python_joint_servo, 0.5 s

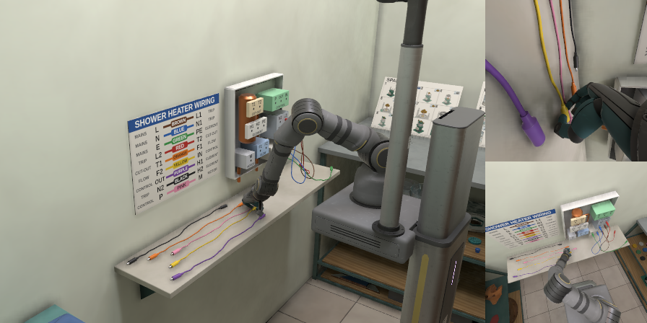R joints -51 56 -26 112 84 -26 -65, 484 62 1, 5 -58 -81, 100 8 1, 4, tips 14 27 90, 15 51 91, 6 37 63. Torso joints 590. Base. Camera -510 1363 835, 59 -72 -37, -77 -63 1
arm.servo_j([-0.897, 0.977, -0.456, 1.962, 1.463, -0.449, -1.128])
arm.gripper.move(0.004)
arm.move_thumb(0.014, 0.027, 0.090)
arm.move_index(0.015, 0.051, 0.091)
arm.move_middle(0.006, 0.037, 0.063)
torso.move(0.590)
base.move(0.000, 0.000, 0.000)

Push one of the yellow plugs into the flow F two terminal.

arm.servo_j([-0.896, 0.981, -0.454, 1.961, 1.463, -0.447, -1.129])
arm.gripper.move(0.001)
arm.move_thumb(0.016, 0.038, 0.085)
arm.move_index(0.018, 0.040, 0.086)
arm.move_middle(0.006, 0.037, 0.060)
